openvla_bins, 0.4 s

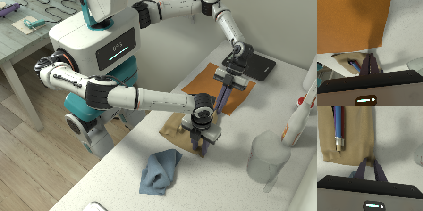R 153 162 1077, 8 63 78, 79 43 -43, 28. L 244 21 1197, -31 89 32, 80 43 -42, 4. Base. Camera 1837, -3 -68 -74

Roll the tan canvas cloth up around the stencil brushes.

127 125 124 127 128 128 57 128 128 128 128 128 128 4 128 128 128
